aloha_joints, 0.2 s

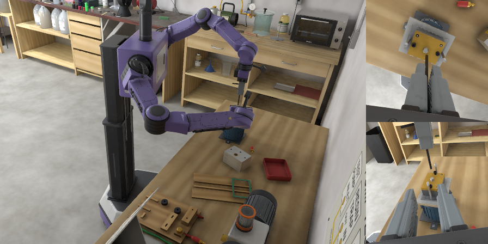R joints 64 60 114 86 124 83 -107, 540 -179 267, -3 95 -31, 100 3 0, 29. L joints 126 -1 50 69 114 88 18, 545 -15 274, 0 0 -100, -10 -99 0, 8. Torso joints 788. Base. Camera 451 -1417 934, -11 84 -53, 98 17 6
[2.191, -0.014, 0.881, 1.206, 1.986, 1.532, 0.306, 0.09, 1.110, 1.039, 1.995, 1.495, 2.160, 1.440, -1.864, 0.31, 0.788, 0.000, 0.000, 0.000]

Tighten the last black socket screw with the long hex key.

[2.209, -0.012, 0.853, 1.216, 2.020, 1.518, 0.658, 0.00, 1.110, 1.040, 1.995, 1.496, 2.160, 1.440, -1.864, 0.31, 0.788, 0.000, 0.000, 0.000]
